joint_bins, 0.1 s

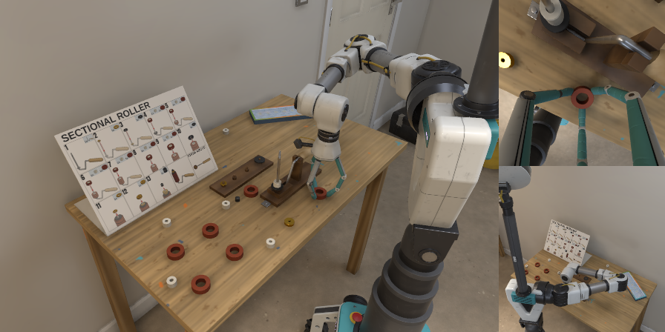R joints 82 65 -94 141 -106 85 13, 283 -189 794, 0 0 -100, -44 -90 0, 40, tips 0 -25 198, 23 14 199, -23 14 199. Torso joints 286. Base. Camera 240 731 1555, 23 -77 -59, -96 -29 1

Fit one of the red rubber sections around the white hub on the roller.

130 128 130 129 131 130 129 36 128 128 128 128 128 128 128 128 128 128 128 128 128
